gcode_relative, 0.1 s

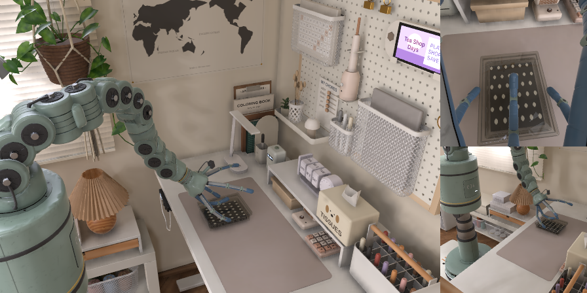R 656 177 60, 71 -8 -70, -63 -52 -58, 144, tips 0 -144 165, 133 -43 169, 44 61 194, 9 -12 175, -72 -23 194. Camera 216 -936 973, 31 82 -49, 93 -36 -2

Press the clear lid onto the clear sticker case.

G91 G1 X-0.2 Y0.1 Z-2.4 A0.0 B0.0 C0.0 S128.7
